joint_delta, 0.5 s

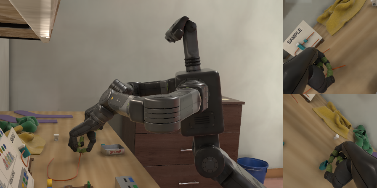R joints 87 30 -81 118 -133 78 -119, 476 -3 34, 4 2 -100, 89 46 5, 0, tips 18 35 106, 19 54 108, 7 45 64, -10 42 58, -22 41 53. L joints 94 76 -90 133 50 -74 72, 445 295 26, 0 1 -100, -99 -15 0, 0, tips 17 -39 107, 19 -52 108, 7 -45 64, -10 -42 57, -22 -41 52. Torso joints 177. Camera 136 1399 390, 9 -99 -12, -99 -10 5

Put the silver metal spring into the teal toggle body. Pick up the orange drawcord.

R493499497495493492501500t501504498i500496498m500500500r500499500l501499501 L500500500500500500500501t501495497i501504497m500500500r500501500l500500500
